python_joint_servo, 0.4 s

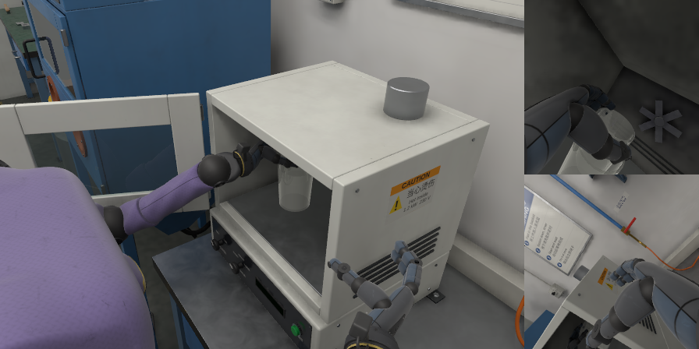R joints 20 41 6 124 -107 40 -98, 501 -253 397, 28 95 11, 96 -28 -4, 83, tips 17 -11 104, 26 92 107, 7 92 107. L joints 43 14 -26 97 -15 -50 111, 683 165 311, 80 -56 -23, -60 -78 -18, 61, tips 16 -3 106, 26 -80 107, 7 -80 107. Torso joints 370. Camera 131 -544 834, 46 70 -55, 84 -55 -1
right.servo_j([0.347, 0.716, 0.100, 2.169, -1.862, 0.703, -1.703])
right.gripper.move(0.083)
right.move_thumb(0.017, -0.011, 0.104)
right.move_index(0.026, 0.092, 0.107)
right.move_middle(0.007, 0.092, 0.107)
left.servo_j([0.744, 0.236, -0.447, 1.699, -0.267, -0.880, 1.932])
left.gripper.move(0.061)
left.move_thumb(0.016, -0.003, 0.106)
left.move_index(0.026, -0.080, 0.107)
left.move_middle(0.007, -0.080, 0.107)
torso.move(0.370)

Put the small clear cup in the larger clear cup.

left.servo_j([0.778, 0.234, -0.445, 1.669, -0.161, -0.972, 1.890])
left.gripper.move(0.047)
left.move_thumb(0.016, -0.017, 0.106)
left.move_index(0.026, -0.069, 0.107)
left.move_middle(0.007, -0.074, 0.106)
